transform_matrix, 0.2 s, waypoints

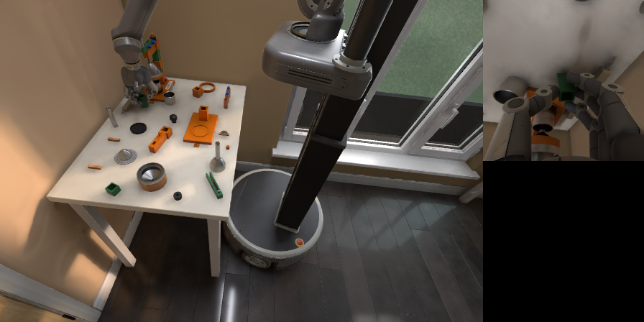R 719 48 818, 17 -20 -96, 84 54 4, 24, tips 0 -19 174, 30 13 175, 0 28 179, -30 13 175. Base. Camera 14 766 1426, 18 -65 -74, -93 -35 8
matrix: -0.510 0.842 0.173 0.719 0.820 0.537 -0.198 0.048 -0.260 0.041 -0.965 0.818; gripper: 0.024; thumb: 0.000 -0.019 0.174; index: 0.030 0.013 0.175; middle: 0.000 0.028 0.179; ring: -0.030 0.013 0.175
base: 0.000 0.000 0.000

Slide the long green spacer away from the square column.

matrix: -0.510 0.842 0.173 0.702 0.820 0.537 -0.198 0.054 -0.259 0.040 -0.965 0.819; gripper: 0.009; thumb: 0.000 -0.011 0.172; index: 0.030 0.014 0.176; middle: 0.000 0.012 0.175; ring: -0.030 0.014 0.176
